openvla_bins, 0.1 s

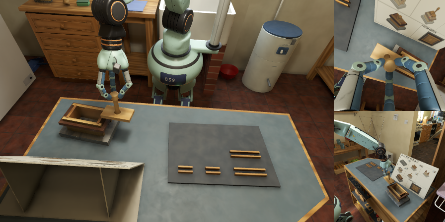R -175 -57 665, -7 87 48, -98 -14 11, 24, tips 0 -19 146, 18 11 146, -17 9 146. Base. Camera 655, 3 -68 -73

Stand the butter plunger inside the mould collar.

106 126 128 128 128 128 16 128 128 128 128 128 128 128 128 128 128 128 128
